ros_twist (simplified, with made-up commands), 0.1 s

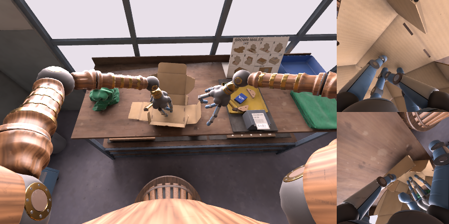R 610 -266 124, 5 38 -92, 11 92 38, 14, tips 0 0 178, 125 0 171, 0 34 132, -125 0 171. L 648 2 31, -1 -24 -97, 12 96 -24, 0, tips 0 -28 160, 31 -7 189, -1 -37 190, -35 -3 190. Base. Head -2 59. Camera 101 -2 907, 52 -2 -85, -3 -100 0

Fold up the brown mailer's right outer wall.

right_twist: {linear: {x: 0.058, y: -0.029, z: -0.144}, angular: {x: 0.67, y: -0.06, z: -0.04}}
right_gripper: {position: 0.014}
right_thumb: {thumb_x: 0.000, thumb_y: 0.000, thumb_z: 0.000}
right_index: {index_x: 0.000, index_y: 0.000, index_z: 0.000}
right_middle: {middle_x: 0.000, middle_y: 0.000, middle_z: 0.000}
right_ring: {ring_x: 0.000, ring_y: 0.000, ring_z: 0.000}
left_twist: {linear: {x: 0.000, y: 0.000, z: 0.000}, angular: {x: 0.00, y: 0.00, z: 0.00}}
left_gripper: {position: 0.000}
left_thumb: {thumb_x: 0.000, thumb_y: 0.000, thumb_z: 0.000}
left_index: {index_x: -0.019, index_y: 0.004, index_z: -0.006}
left_middle: {middle_x: 0.000, middle_y: 0.000, middle_z: 0.000}
left_ring: {ring_x: 0.015, ring_y: 0.002, ring_z: -0.006}
cmd_vel: {linear: {x: 0.000, y: 0.000}, angular: {z: 0.00}}
head: {pan: 0.00, tilt: 0.00}
